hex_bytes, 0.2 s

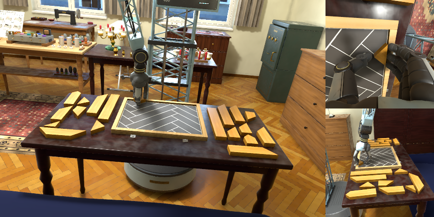R -88 570 1287, 1 98 20, 4 -20 98, 41, tips 0 -34 175, 30 30 179, 0 30 178, -30 31 178. Camera 612, 4 43 90, 100 -8 0

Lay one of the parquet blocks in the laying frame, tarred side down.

8007F37FC800800800B4C800800800800800800800800800800800800
